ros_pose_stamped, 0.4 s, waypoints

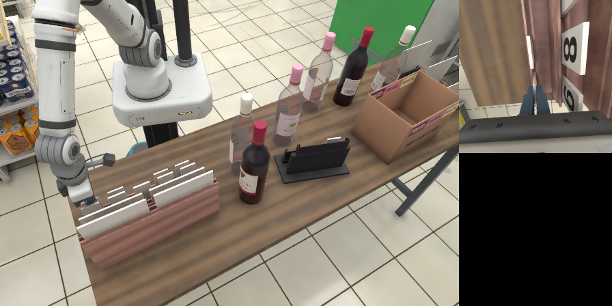R 501 -178 68, 0 0 -100, 96 27 0, 4. Camera 1011 76 822, -62 15 -77, 21 98 2
pose: {position: {x: 0.5008, y: -0.1783, z: 0.0684}, orientation: {x: -0.603, y: -0.798, z: 0.001, w: 0.002}}
gripper: {position: 0.0039}

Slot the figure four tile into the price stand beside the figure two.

pose: {position: {x: 0.5070, y: -0.1459, z: 0.1805}, orientation: {x: -0.604, y: -0.792, z: -0.029, w: -0.083}}
gripper: {position: 0.0000}
